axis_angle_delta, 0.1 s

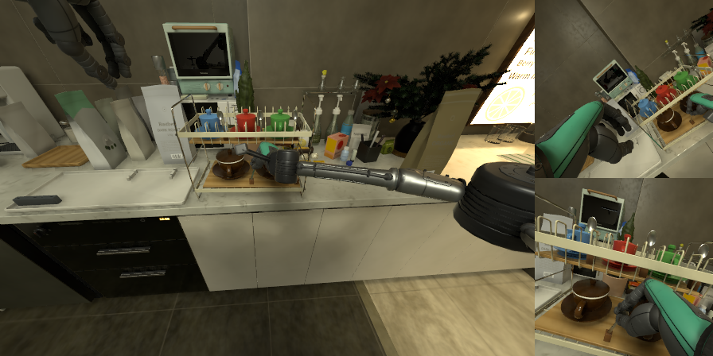R 643 41 163, 43 43 -79, 90 -12 42, 0, tips 16 40 124, 25 50 126, 7 53 125, -10 43 56, -22 42 51. L 441 229 444, 37 1 -93, -93 1 -37, 14, tips 15 -33 125, 24 -61 125, 6 -61 125, -10 -40 66, -21 -39 60. Base. Head 0 30. Camera 137 0 472, 81 0 -58, 0 -100 0

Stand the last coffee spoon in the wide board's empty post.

right position: 0.0 0.1 0.0; rotation: 0.18 -0.95 -0.25 0.3; gripper: 0.0; thumb: 0.3 2.0 -0.8; index: -0.3 -0.7 -0.3; middle: -0.1 -0.9 -0.5; ring: 0.0 0.0 0.0; little: 0.1 0.0 0.0
left position: 0.0 0.0 0.0; gripper: 1.4; thumb: 0.0 0.0 0.0; middle: 0.0 0.0 0.0; ring: 0.0 0.0 0.0; little: 0.1 0.0 -0.1
base: 0.0 0.0 0.0
head: 0.1 0.1
